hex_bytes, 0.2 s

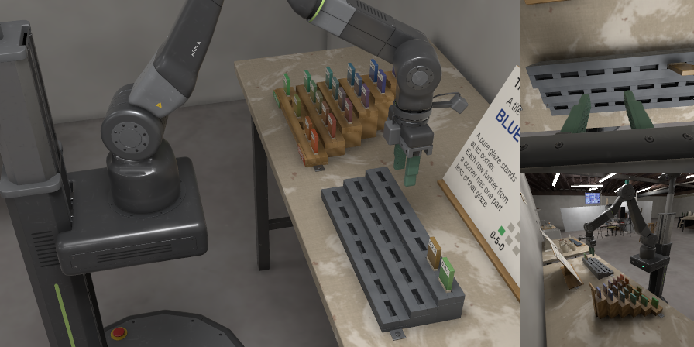R 255 809 1092, 0 100 1, 20 1 -98, 45. Base. Camera 1802, -2 59 80, 100 3 0

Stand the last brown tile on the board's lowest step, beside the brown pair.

82EA5C7E7800800800977800800800
